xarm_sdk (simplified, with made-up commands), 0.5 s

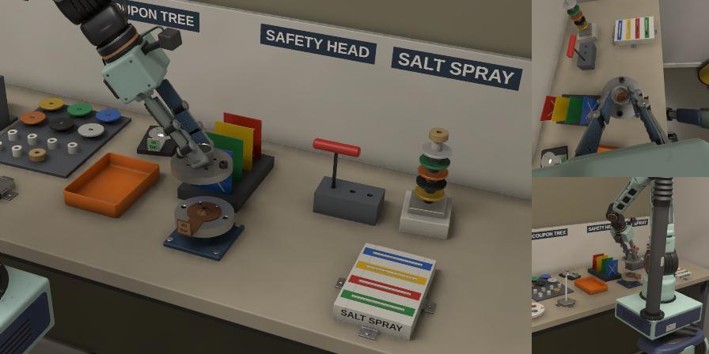R 403 -166 171, 16 -55 -82, -96 -27 -1, 35. Base. Camera -570 -652 775, 80 30 -52, 37 -93 3
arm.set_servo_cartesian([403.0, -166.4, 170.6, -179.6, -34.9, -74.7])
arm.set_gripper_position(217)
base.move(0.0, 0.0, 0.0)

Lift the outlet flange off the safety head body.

arm.set_servo_cartesian([402.8, -165.1, 172.5, -179.6, -35.1, -74.7])
arm.set_gripper_position(0)
base.move(-3.9, 5.8, 0.0)
